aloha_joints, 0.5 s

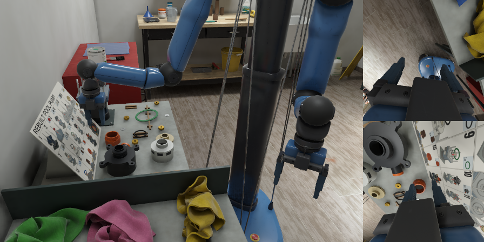R joints 43 14 91 0 -106 -77, 403 -514 155, -1 0 -100, 56 -83 0, 42. L joints 8 -5 121 0 -110 -9, 409 265 193, 11 2 -99, 0 -100 -2, 94. Torso joints 768. Base. Camera 1057 275 724, -74 -44 -50, -51 86 1
[0.145, -0.088, 2.118, -0.004, -1.912, -0.149, 1.00, 0.743, 0.245, 1.597, -0.006, -1.844, -1.335, 0.45, 0.768, 0.000, 0.000, 0.000]

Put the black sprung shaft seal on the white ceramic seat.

[0.146, -0.088, 2.118, -0.003, -1.912, -0.149, 1.00, 0.430, 0.167, 1.639, 0.004, -1.811, -1.080, 0.45, 0.768, 0.000, 0.000, 0.000]
